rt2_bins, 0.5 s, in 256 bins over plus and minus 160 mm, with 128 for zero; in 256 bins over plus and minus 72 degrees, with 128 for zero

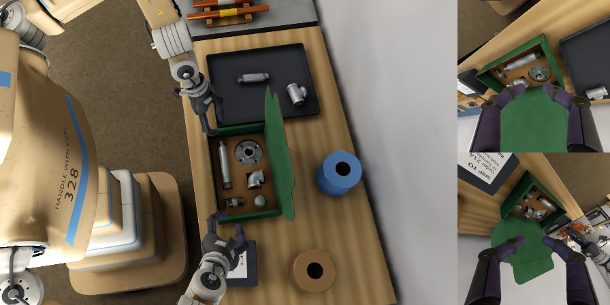R 433 -176 234, 32 63 -71, -66 68 31, 28, tips 0 -22 146, 0 22 146. L 441 112 164, 29 -30 -91, 46 88 -14, 30, tips 0 24 146, 0 -23 146. Base. Camera 393 -334 1181, 6 33 -94, 99 -15 1

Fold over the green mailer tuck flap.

0 211 161 180 99 84 192 199 128 128 128 128 128 128 203 186 151 120 76 68 199 128 131 129 128 122 131 128 128 128
